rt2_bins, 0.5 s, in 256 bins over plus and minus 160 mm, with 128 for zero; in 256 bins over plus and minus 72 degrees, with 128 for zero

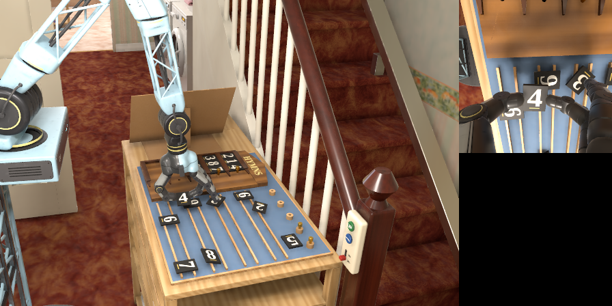R 525 -4 60, 9 5 -99, 100 3 9, 36, tips 0 -32 158, 30 100 174, 0 28 160, -30 100 173. Camera 387 -1372 936, 18 87 -46, 98 -19 3

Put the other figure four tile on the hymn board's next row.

0 134 163 128 127 129 62 218 128 128 128 128 128 128 128 128 128 128 128 128
